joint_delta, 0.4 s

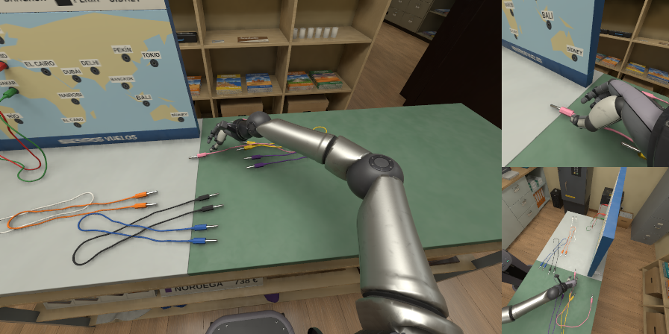R joints 92 27 82 73 -69 -30 38, 623 75 52, -15 68 -72, 97 22 0, 16, tips 12 19 104, 13 60 106, 5 37 62, -8 33 55. Torso joints 671. Base. Head -6 49. Camera 129 -9 492, 66 -7 -75, -10 -99 0

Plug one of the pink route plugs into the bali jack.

R499452468474479530541501t500500501i500500500m499500500r500500500 B500500500
